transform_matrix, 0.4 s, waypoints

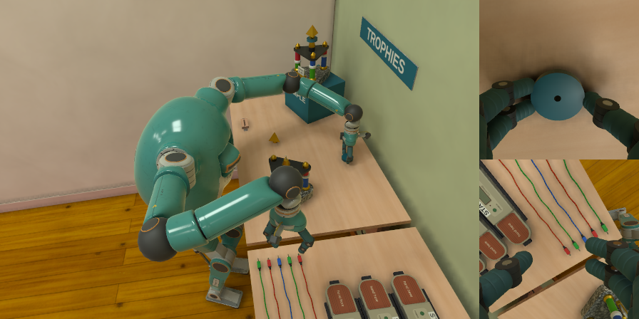R 430 -385 305, 1 1 -100, -97 22 -1, 50, tips 0 -34 146, 12 33 147, -12 33 147. L 594 305 17, 0 0 -100, 11 -99 0, 44, tips 0 30 145, 12 -30 147, -12 -30 146. Base. Camera 509 -874 1056, -26 70 -66, 96 24 -11
right matrix: -0.223 -0.975 0.009 0.430 -0.975 0.224 0.008 -0.385 -0.009 -0.007 -1.000 0.305; gripper: 0.050; thumb: 0.000 -0.034 0.146; index: 0.012 0.033 0.147; middle: -0.012 0.033 0.147
left matrix: 0.994 0.108 -0.002 0.594 0.108 -0.994 0.000 0.305 -0.002 0.000 -1.000 0.017; gripper: 0.044; thumb: 0.000 0.030 0.145; index: 0.012 -0.030 0.147; middle: -0.012 -0.030 0.146
base: 0.000 0.000 0.000

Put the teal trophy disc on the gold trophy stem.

right thumb: 0.000 -0.035 0.146
left matrix: 0.994 0.108 -0.002 0.595 0.108 -0.994 0.000 0.305 -0.002 0.000 -1.000 0.042; gripper: 0.029; thumb: 0.000 0.017 0.142; index: 0.012 -0.019 0.145; middle: -0.012 -0.020 0.144
